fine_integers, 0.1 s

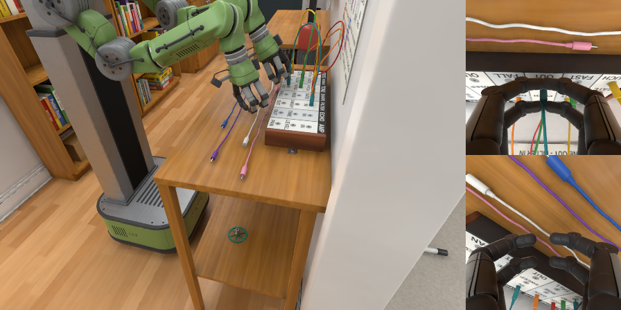R 535 -107 799, 30 3 -95, -63 76 -18, 16, tips 18 -16 130, 18 16 131, -18 16 130, -18 -16 130. L 601 57 830, 55 0 -84, 0 100 0, 0, tips 19 4 131, 18 -5 131, -18 -8 130, -18 10 131. Base. Camera 687 -801 1183, -25 75 -61, 96 28 -4
53525,-10673,79875,-9936,26624,-1167,1581,1811,-1595,13034,1842,1586,13080,-1842,1560,13044,-1842,-1646,13034,60135,5652,82998,-57,25631,30,0,1906,374,13081,1842,-534,13090,-1842,-848,13047,-1842,982,13078,0,0,0

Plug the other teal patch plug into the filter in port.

53553,-10671,79858,-9938,26628,-1163,1578,1790,-1635,13094,1842,1543,13059,-1842,1549,13051,-1842,-1622,13021,60110,5627,82030,-54,25682,47,0,1873,-1518,11469,1842,2311,10583,-1842,1919,10805,-1842,-1829,10814,10,-8,-1
